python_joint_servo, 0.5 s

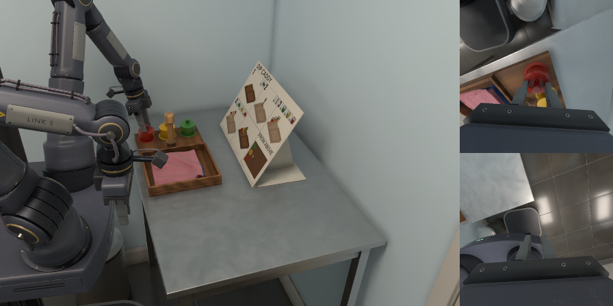R joints 25 -23 29 130 -9 71 10, 235 -228 272, 0 0 -100, -8 -100 0, 22. L joints 56 14 -1 120 1 26 -78, 271 465 80, 19 -6 -98, 32 95 0, 34. Torso joints 574. Base. Camera 325 -945 900, 15 81 -56, 99 -17 2
right.servo_j([0.439, -0.403, 0.505, 2.274, -0.164, 1.238, 0.168])
right.gripper.move(0.022)
left.servo_j([0.970, 0.251, -0.019, 2.098, 0.019, 0.452, -1.367])
left.gripper.move(0.034)
torso.move(0.574)
base.move(0.000, 0.000, 0.000)

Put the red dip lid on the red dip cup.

left.servo_j([0.956, 0.138, -0.020, 2.079, 0.017, 0.578, -1.345])
left.gripper.move(0.070)
